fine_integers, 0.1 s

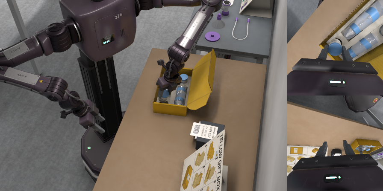R 354 -239 196, 23 42 -88, -85 52 2, 53. L 317 134 99, -19 -16 -97, 9 98 -18, 44. Base. Camera 1286 -610 1456, -56 36 -74, 59 80 -6
35450,-23939,19559,-13125,23490,3644,5266,31718,13372,9929,-1601,-29456,2553,4350,0,0,0

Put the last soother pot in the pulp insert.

35442,-23909,19577,-13129,23481,3637,5266,31614,13404,7779,-1484,-29544,2546,3558,9,-1,-2
